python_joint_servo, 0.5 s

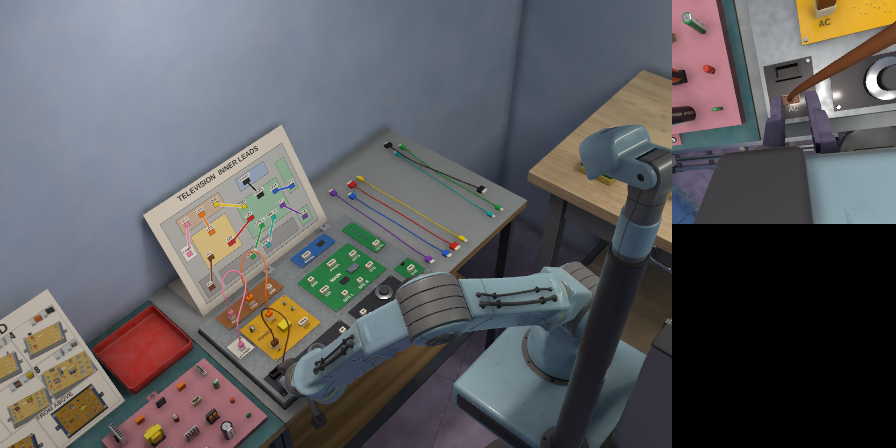R joints -78 53 -27 105 -70 18 122, 448 437 52, 65 0 -76, 0 -100 0, 22. Torso joints 573. Base. Camera -267 877 1343, 53 -46 -71, -71 -70 -7
arm.servo_j([-1.362, 0.921, -0.479, 1.826, -1.225, 0.320, 2.124])
arm.gripper.move(0.022)
torso.move(0.573)
base.move(0.000, 0.000, 0.000)

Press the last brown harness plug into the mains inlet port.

arm.servo_j([-1.333, 0.881, -0.424, 1.835, -1.196, 0.359, 2.051])
arm.gripper.move(0.025)
